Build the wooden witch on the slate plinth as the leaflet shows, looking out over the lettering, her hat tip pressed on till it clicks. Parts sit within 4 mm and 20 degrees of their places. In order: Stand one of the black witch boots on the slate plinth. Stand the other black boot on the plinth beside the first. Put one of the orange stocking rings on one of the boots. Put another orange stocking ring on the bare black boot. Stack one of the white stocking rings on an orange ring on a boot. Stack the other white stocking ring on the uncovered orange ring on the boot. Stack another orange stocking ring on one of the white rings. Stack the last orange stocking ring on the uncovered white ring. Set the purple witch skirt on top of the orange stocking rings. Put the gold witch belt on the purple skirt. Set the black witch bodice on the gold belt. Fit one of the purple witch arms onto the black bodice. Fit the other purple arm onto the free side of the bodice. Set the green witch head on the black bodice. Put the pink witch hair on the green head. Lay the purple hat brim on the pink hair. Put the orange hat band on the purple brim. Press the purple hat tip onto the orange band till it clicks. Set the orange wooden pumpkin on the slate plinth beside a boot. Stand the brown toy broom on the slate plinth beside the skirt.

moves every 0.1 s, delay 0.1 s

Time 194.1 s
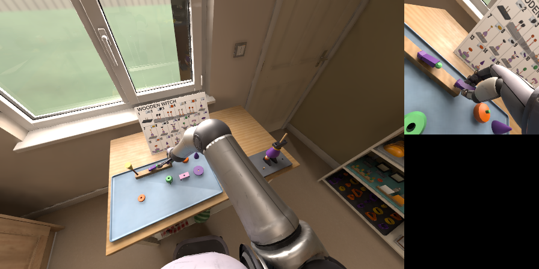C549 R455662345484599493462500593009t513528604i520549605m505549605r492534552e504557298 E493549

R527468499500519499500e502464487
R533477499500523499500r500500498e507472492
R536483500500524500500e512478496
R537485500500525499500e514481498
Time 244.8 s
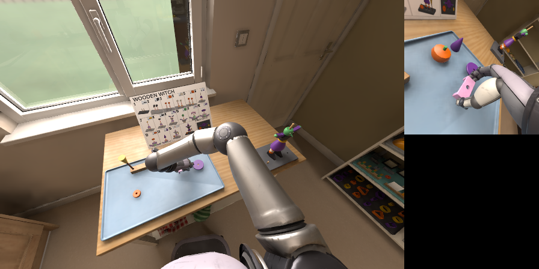C549 R477650327497600508592500539048t512507605i520567606m506568605r491534552e521567306 E493549

R553459510t501510499m500496499r500500498e555466501
R559462511e560467496
R561464511e562470491
R562465511r500501498e562473486
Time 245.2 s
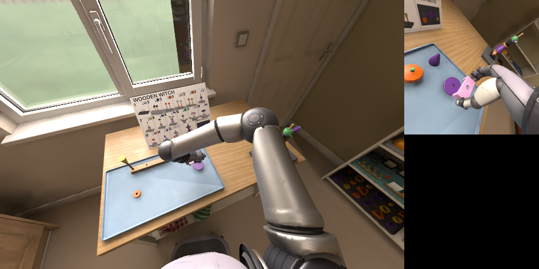C549 R494637330497600508592500539048t513507605i520567606m506568605r491534550e540555305 E493549

R562466511e562476481
R562467511e560480477
R562468512e559484473
R562468512i500495499r500501499e558488469
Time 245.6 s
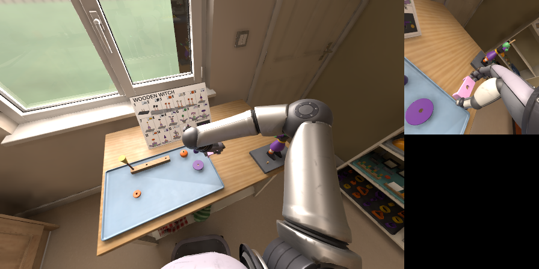C549 R515625335497600508592500539048t513507604i520567606m506568605r491535548e561548298 E493549

R563468512e554494467
R563469511
R563469511
R563470511
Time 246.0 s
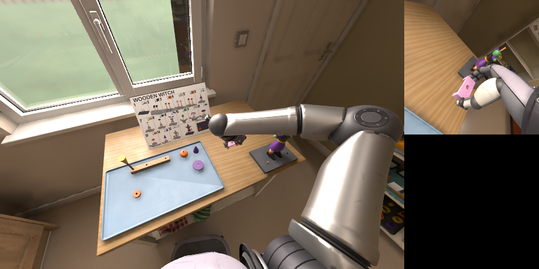C549 R537615339497600508592500539048t513507604i520567605m506568605r491536547e578547286 E493549

R563470512
R563471512e535513466
R564471512e531516468
R564471512e526516471
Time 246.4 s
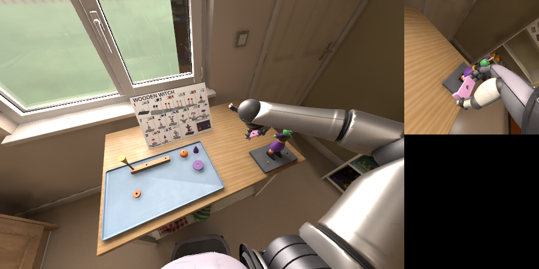C549 R558605343497600508592500539048t513507604i520567605m506568605r491536547e591550275 E493549

R565472512e521515475
R564473512
R563476511
R558480510
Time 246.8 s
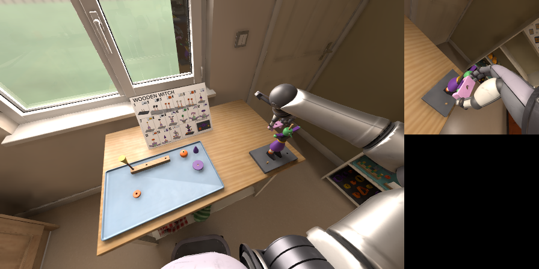C549 R580596347497600508592500539048t513507604i520567605m506568605r491536547e597554267 E493549

R550487509
R534498507
R519508504
R507509501
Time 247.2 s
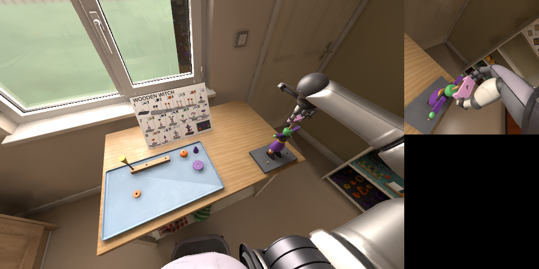C549 R596593350497600508592500539048t513507604i520567605m506568605r491536547e598557265 E493549

hold
hold
R499500500
hold
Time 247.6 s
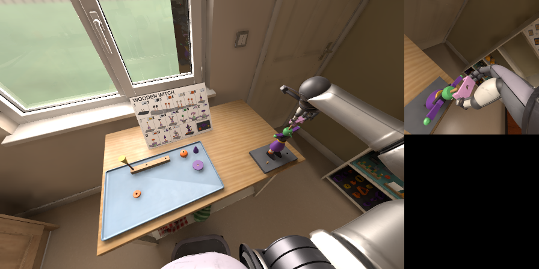C549 R597595351497600508592499539048t513507604i520567605m506568605r491536547e599557265 E493549

hold
hold
R499499499
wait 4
R498499500
hold
hold
hold
R498506502501501500500
R498513504501502500500
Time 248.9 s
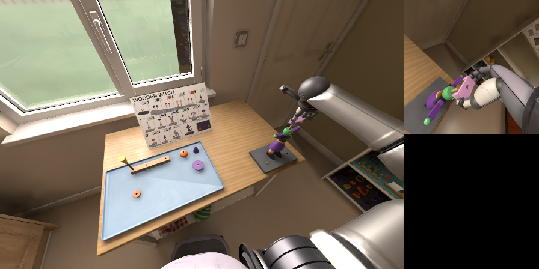C549 R597595351497600508592499539048t513507604i520567605m506568605r491536547e598557265 E493549

R498517504501502500500
R498516503
R498513501
R499511500
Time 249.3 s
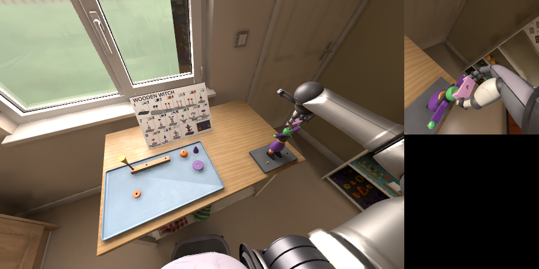C549 R597600352497600509593499537048t513507604i520567605m506568605r491536547e598558266 E493549

R499511499
R499513499
R499516499
R499518499
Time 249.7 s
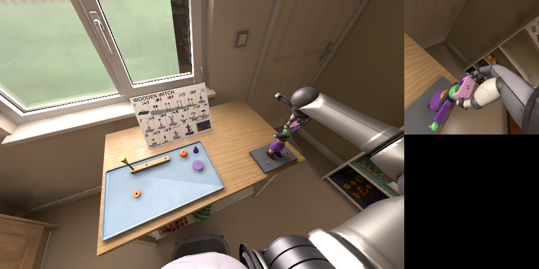C549 R597605352497600509593499537048t513507604i520567605m506568605r491536547e598559266 E493549

R499516500
R499512500
R499507499
hold
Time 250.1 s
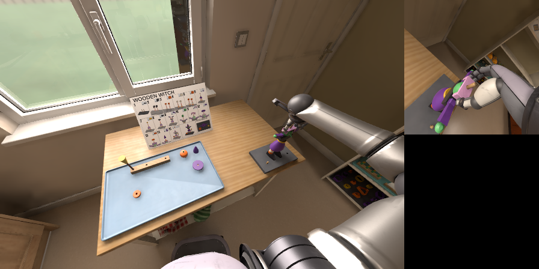C549 R597610352497600509593499537048t513507604i520567605m506568605r491536547e598560267 E493549

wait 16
Rt500508500i500496500m500497500
R499499500t500503500i500498500m500499500
R499498499t500499500i500501500m500501500
R500497499t500498500i500502500m500502500
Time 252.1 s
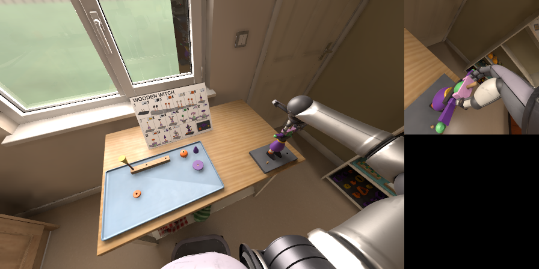C549 R597610352497600509593499537050t513506604i520568605m506568605r491536547e598560266 E493549

R500494496t500497500i500503500m500503500
R501488493t500496500i500504500m500504500
R503475487t500491500i500511500m500511500r500499503
R504462484t500493500i500511500m500510500r500499504
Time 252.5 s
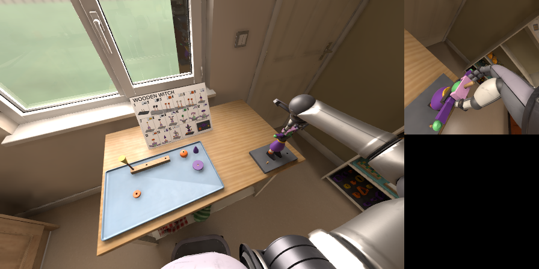C549 R598607350497600509593499537061t513501605i520574605m506574605r491536548e600561264 E493549

R498451485500498500500t500496500r500499504e505503488
R487449488500495500500r500499504
R467469491500490500500r500499504
R449495493500486500500
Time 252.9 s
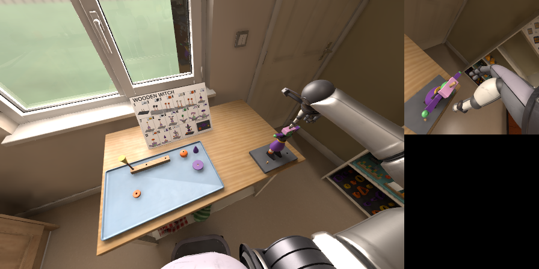C549 R594592346497599510591499542072t513497605i520582605m506581605r492534553e601560261 E493549

R438516494500483500500
R434526494500481500500r500500501
R433530494500481500500
R433532494500481500500
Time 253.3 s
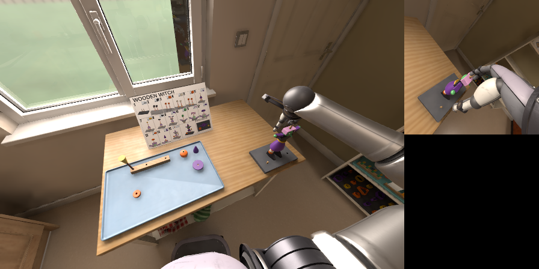C549 R573598344495600509580498559072t513497605i520582605m506581605r492534555e599558263 E493549

R433532494500481501500
R434533495500481501500e485489524
R434533496500481501500e482490528
R435534496500482501500
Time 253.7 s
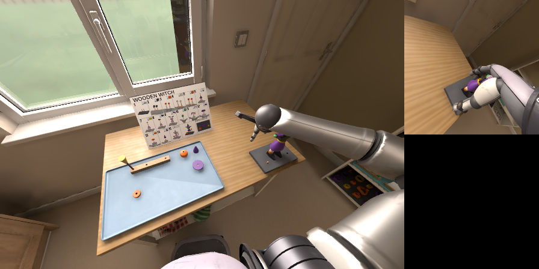C549 R551610343494600508566498575072t513497605i520582605m506581605r492534555e594554271 E493549

R435534495500482501500
R435534495501482501500
R435535493501481501500
R435535492500482501500
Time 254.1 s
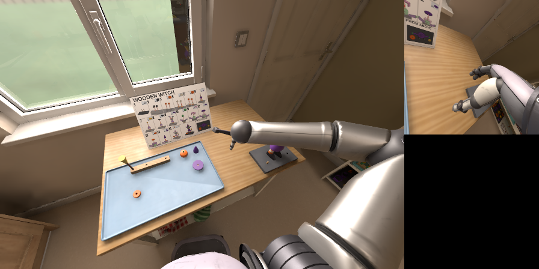C549 R530622341492599507548498588072t513497605i520582605m506581605r492534555e584551283 E493549

R436536491500482501500e460506537
R437537491500482501500e458512536
R438538491500482501500e456517534
R440538491500483501500
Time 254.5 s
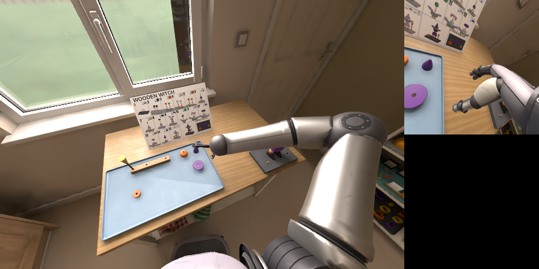C549 R509634339490599504529499596072t513497605i520582605m506581605r492534555e570553296 E493549

R448538492500485501500
R458536493501488501500
R473531495501492500500
R485525497
